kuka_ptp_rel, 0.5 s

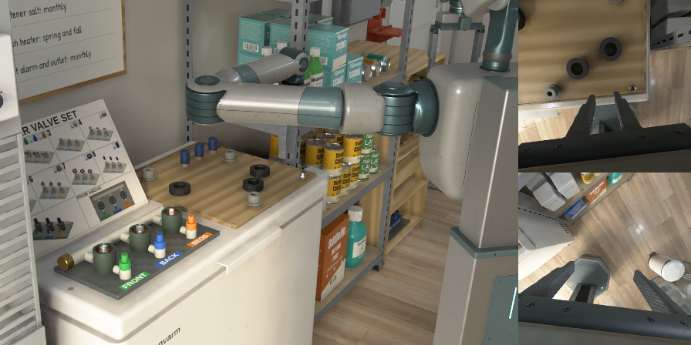R joints 112 35 -82 110 -65 103 -100, 504 -140 1162, 0 0 -100, 0 -100 0, 128. L joints 88 79 -81 136 95 -96 103, 393 393 962, -1 1 -100, 72 -69 -1, 40. Torso joints 673. Base. Camera -1382 915 1691, 89 -22 -40, -23 -97 4

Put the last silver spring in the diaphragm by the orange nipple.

R: PTP_REL {A1 0.01, A2 -0.05, A3 0.16, A4 0.15, A5 0.05, A6 0.07, A7 0.24}
L: PTP_REL {A1 -0.58, A2 -10.28, A3 -3.12, A4 -3.31, A5 -2.56, A6 2.23, A7 6.26}
